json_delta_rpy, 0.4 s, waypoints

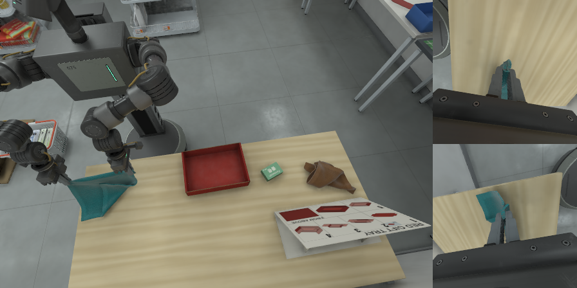R 550 -159 165, 20 -1 -98, -98 0 -20, 5. L 548 108 166, 21 0 -98, 98 1 21, 11. Base. Camera 904 444 995, -45 5 -89, 16 99 -2

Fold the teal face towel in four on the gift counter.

{"right": {"position": {"x": -3.1, "y": -10.7, "z": 50.8}, "rotation": {"roll": -0.1, "pitch": -4.4, "yaw": 0.0}}, "left": {"position": {"x": -3.7, "y": -10.3, "z": 50.4}, "rotation": {"roll": 0.0, "pitch": -3.8, "yaw": 0.0}, "grip": 0.05}}
